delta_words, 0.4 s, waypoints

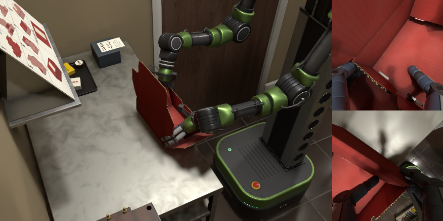R -6 1103 1103, 0 100 0, 29 0 96, 42, tips 0 -25 143, 12 34 146, -12 34 146. L 19 1117 902, -68 73 10, 43 28 86, 87, tips 0 52 145, 12 -51 147, -12 -52 147. Base. Camera 2013, 0 74 68, 100 0 0

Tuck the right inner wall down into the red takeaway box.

R right 1 down 12 away 4 tipaway 4 ccw 2 tipright 1 open 4t500492503i500499501m500499501 L down 10 away 1 tipnear 3 tipleft 1 open 3t500505501i500506499m500499500 B500500500
